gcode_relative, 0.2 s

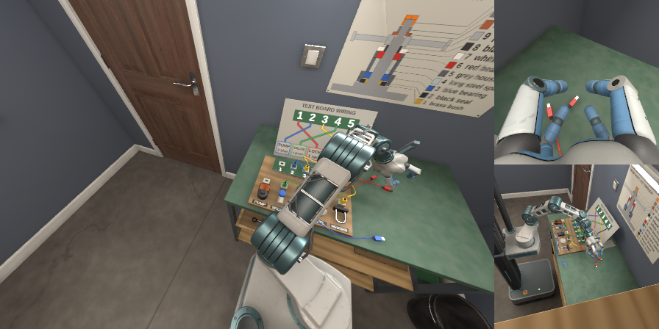R 603 -286 126, 22 -73 -64, -90 11 -43, 51, tips 0 -35 158, 35 0 157, 0 35 157, -35 0 158. Base. Head 20 52. Camera 10 188 707, 58 21 -79, 33 -94 0

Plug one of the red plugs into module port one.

G91 G1 X0.8 Y-11.1 Z-22.5 A-0.4 B-6.0 C-4.5 S50.3
